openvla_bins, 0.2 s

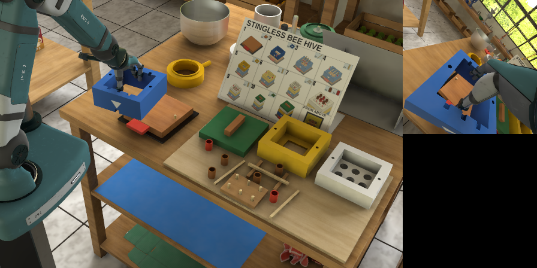R -230 -155 1506, -3 74 67, 44 -60 67, 86, tips 14 0 126, 21 104 125, 5 99 128. Base. Camera 1053, 4 -75 -66

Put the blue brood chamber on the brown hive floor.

128 128 128 128 128 128 255 128 128 128 128 128 128 128 128 128 125 128 128
